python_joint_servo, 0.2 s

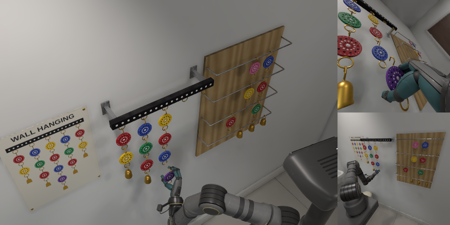R joints -46 66 -8 96 70 -100 41, 543 167 954, 100 0 -1, 0 -76 64, 37, tips 13 12 104, 18 62 105, 3 61 105. Torso joints 565. Base. Camera -203 653 2167, 60 -40 -69, -55 -84 1
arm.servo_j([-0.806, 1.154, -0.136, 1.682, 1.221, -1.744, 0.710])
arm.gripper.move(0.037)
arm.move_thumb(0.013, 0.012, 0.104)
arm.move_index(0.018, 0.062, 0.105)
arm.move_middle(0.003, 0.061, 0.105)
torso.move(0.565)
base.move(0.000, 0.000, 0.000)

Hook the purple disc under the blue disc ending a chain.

arm.servo_j([-0.776, 1.175, -0.152, 1.593, 1.201, -1.690, 0.658])
arm.gripper.move(0.022)
arm.move_thumb(0.014, 0.016, 0.104)
arm.move_index(0.017, 0.059, 0.105)
